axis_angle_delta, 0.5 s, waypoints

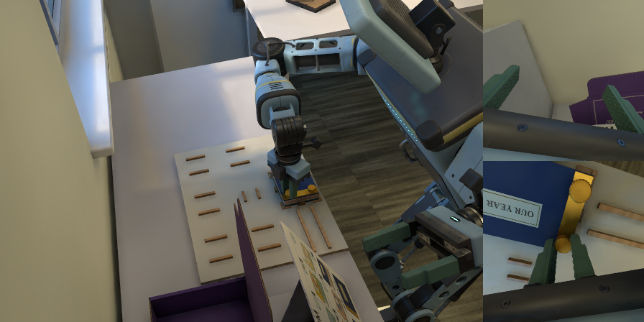R 410 -96 840, 0 -1 -100, -47 88 0, 20. L 430 464 1247, 99 7 -8, 3 -90 -44, 110. Base. Camera 693 872 1855, -12 -74 -66, -97 23 -8

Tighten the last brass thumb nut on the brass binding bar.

right position: 0.0 0.0 -0.1; rotation: 0.00 -0.01 -1.00 63.2; gripper: 0.0
left position: 0.0 0.0 0.0; rotation: -0.40 0.92 -0.05 0.2
base: 0.0 0.0 0.0
